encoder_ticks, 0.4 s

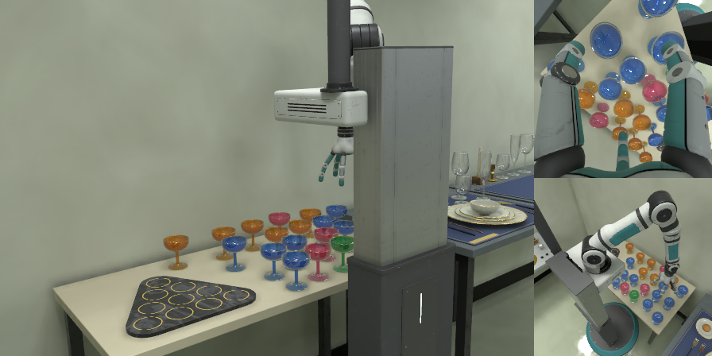R joints 39 51 116 0 13 -129, 392 -273 1004, 0 0 -100, 0 100 0, 158, tips 0 -90 147, 85 -28 147, 53 73 147, -53 73 147, -85 -28 147. Torso joints 980. Base. Camera -978 1059 1398, 80 -57 -20, -59 -81 -3
2497,2625,3367,2047,2201,576,158,0,-90,147,85,-28,147,53,73,147,-53,73,147,-85,-28,147,980,0,0,2048

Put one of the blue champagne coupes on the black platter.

2507,2649,3348,2047,2196,566,143,0,-78,147,75,-24,147,46,63,147,-46,63,147,-75,-24,147,980,0,0,2048
